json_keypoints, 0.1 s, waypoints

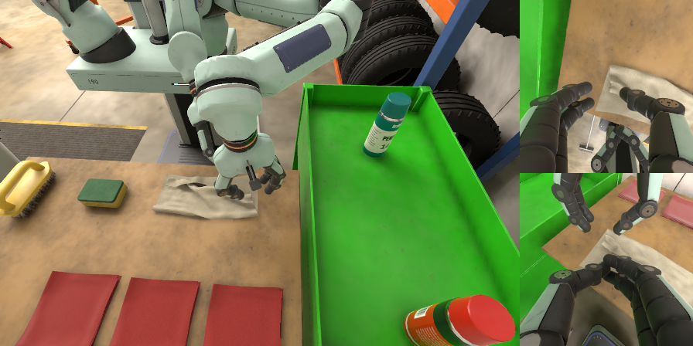R 478 320 858, 60 38 -71, 53 -85 0, 0, tips 0 -4 173, 15 4 176, -15 4 176. L 557 383 864, -10 7 -99, 42 -90 -10, 44, tips 0 34 177, 15 -33 178, -15 -33 178. Camera 872 433 1345, -60 -6 -80, -8 100 -2
{"right": {"points": [406.1, 275.3, 942.8, 472.5, 328.9, 857.8, 483.2, 312.0, 857.9], "thumb": [0.0, -4.3, 173.1], "index": [15.2, 3.8, 176.3], "middle": [-15.2, 4.1, 176.4]}, "left": {"points": [568.5, 374.6, 983.6, 570.3, 353.6, 861.2, 543.3, 411.6, 867.7], "thumb": [0.0, 34.0, 176.6], "index": [15.2, -33.0, 178.0], "middle": [-15.2, -32.5, 178.1]}}

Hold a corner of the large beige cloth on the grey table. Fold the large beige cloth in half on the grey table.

{"right": {"points": [411.5, 318.4, 929.5, 477.9, 372.0, 844.6, 488.6, 355.1, 844.6], "thumb": [0.0, -8.8, 174.2], "index": [15.2, 6.9, 177.4], "middle": [-15.2, 7.3, 177.5]}, "left": {"points": [573.2, 373.8, 985.2, 567.7, 357.1, 862.1, 557.8, 420.4, 871.0], "thumb": [0.0, 34.1, 176.4], "index": [15.2, -33.1, 178.0], "middle": [-15.2, -32.5, 177.9]}}
